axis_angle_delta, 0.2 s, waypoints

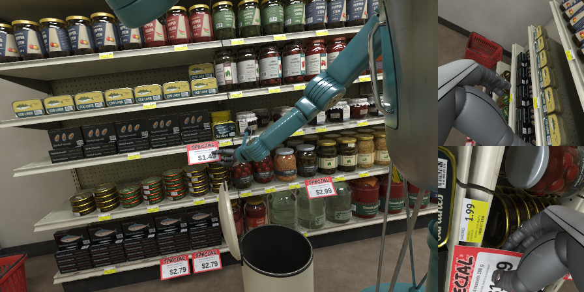R 729 -140 626, 96 26 11, 25 -59 -77, 25, tips 15 27 124, 21 66 125, 4 67 125. L 594 78 1112, 68 -66 -32, -52 -74 42, 96, tips 15 12 123, 21 -106 124, 4 -106 125. Camera 158 509 872, 63 -74 -23, -78 -62 -12

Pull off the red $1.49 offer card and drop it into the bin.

right position: 0.0 0.0 0.0; rotation: 0.53 0.83 -0.18 0.1; gripper: 2.5; thumb: 0.0 0.0 0.0; index: 0.0 0.0 0.0; middle: 0.0 0.0 0.0
